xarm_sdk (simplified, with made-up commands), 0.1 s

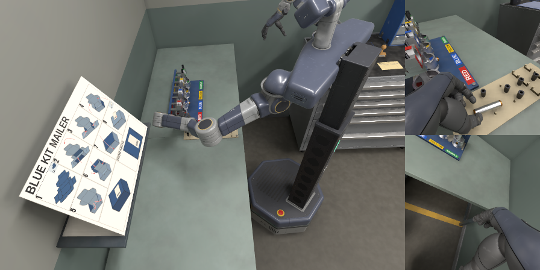R 421 -366 243, -24 -11 -97, 87 41 -26, 96, tips 15 -12 123, 21 106 124, 4 106 125, -13 107 122, -28 104 102. L 458 347 40, -44 -23 -87, -50 86 2, 10, tips 15 -29 125, 15 -64 125, 7 -43 75, -10 -40 66, -22 -39 60. Base. Camera -249 936 1074, 47 -43 -77, -75 -66 -9
right.set_servo_cartesian([421.3, -366.1, 242.5, -165.0, 0.0, 115.1])
right.set_gripper_position(850)
right.move_thumb(15.0, -12.0, 123.1)
right.move_index(21.1, 105.7, 124.2)
right.move_middle(4.0, 106.3, 125.3)
right.move_ring(-12.5, 106.7, 121.6)
right.move_little(-28.2, 104.4, 102.2)
left.set_servo_cartesian([458.4, 347.2, 39.5, 178.4, -30.0, -149.0])
left.set_gripper_position(85)
left.move_thumb(15.0, -29.2, 124.5)
left.move_index(15.4, -64.2, 125.2)
left.move_middle(6.6, -43.3, 74.6)
left.move_ring(-9.8, -40.1, 65.8)
left.move_little(-21.6, -39.0, 59.6)
base.move(0.0, 0.0, 0.0)

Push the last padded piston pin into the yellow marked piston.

right.set_servo_cartesian([421.4, -365.7, 242.7, -164.9, 0.0, 115.1])
left.set_servo_cartesian([448.3, 341.8, 20.9, 178.4, -30.0, -149.0])
left.set_gripper_position(80)
left.move_index(14.6, -64.1, 125.6)
left.move_middle(6.6, -43.3, 74.7)
left.move_ring(-9.8, -40.1, 65.9)
left.move_little(-21.4, -39.0, 59.7)
base.move(-0.1, 0.0, 0.0)
